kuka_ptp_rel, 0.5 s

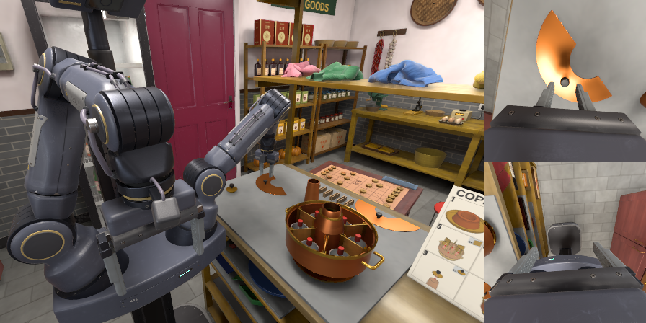R joints 91 -42 99 92 22 84 6, 374 -39 1173, 0 0 -100, 0 -100 0, 110. L joints 84 34 -47 85 41 59 -31, -122 645 923, 0 -1 -100, 95 32 0, 42. Torso joints 562. Base. Camera 664 -105 1458, -73 56 -40, 61 79 -1

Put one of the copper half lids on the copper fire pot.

L: PTP_REL {A1 0.43, A2 1.11, A3 0.76, A4 0.16, A5 0.84, A6 -1.12, A7 -0.46}
